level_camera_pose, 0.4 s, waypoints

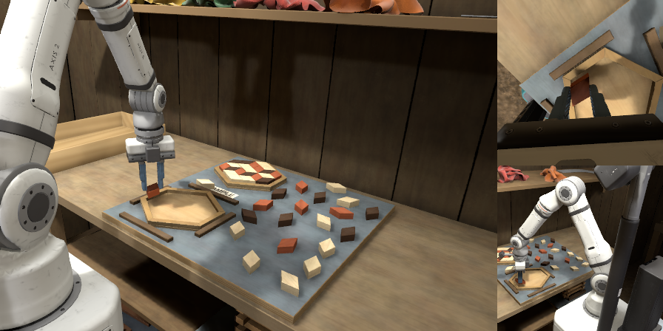R -228 420 892, 0 100 0, 92 0 38, 29. Base. Camera 495, 2 37 93, 100 -4 0
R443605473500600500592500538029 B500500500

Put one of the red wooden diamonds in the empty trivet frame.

R443606473500600501592500539000
